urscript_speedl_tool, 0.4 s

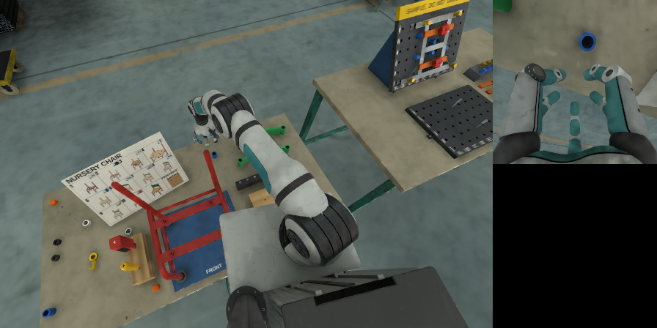R -210 951 659, 0 100 0, -99 0 14, 55, tips 0 -36 147, 34 -11 147, 21 29 146, -21 29 146, -34 -11 147. Base. Head -12 62. Camera 1032, 0 88 47, 100 0 0

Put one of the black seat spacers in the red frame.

speedl(in_tool([-0.099, -0.049, -0.042, 0.00, 0.00, 0.16]), a=5)
rq_move(165)
set_thumb([0.000, 0.000, 0.000])
set_index([0.000, 0.000, 0.000])
set_middle([0.000, 0.000, 0.000])
set_ring([0.000, 0.000, 0.000])
set_little([0.000, 0.000, 0.000])
set_base([0.000, 0.000, 0.000])
set_head([0.00, 0.00])
